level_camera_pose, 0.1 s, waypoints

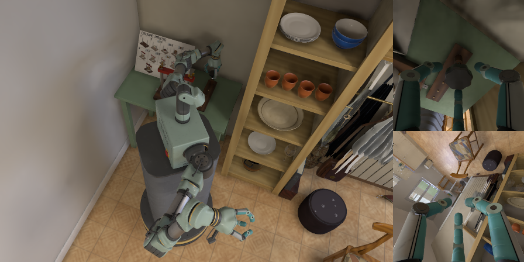R 250 1091 314, 83 56 1, -9 11 99, 30, tips 0 -23 147, 20 11 147, -20 11 147. L 213 1583 1533, 0 100 0, 76 0 65, 70, tips 0 43 147, 37 -21 146, -37 -22 147. Base. Camera 1713, 5 84 55, 100 -6 0
R562773329583556501491511599030t500500500i500500500m500500500 L553896633500600500576500565070t500500500i500500500m500500500 B500500500

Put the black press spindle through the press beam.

Ri500501500m500501500 L553896633500600501576500565061t500492500i493504500m507504500
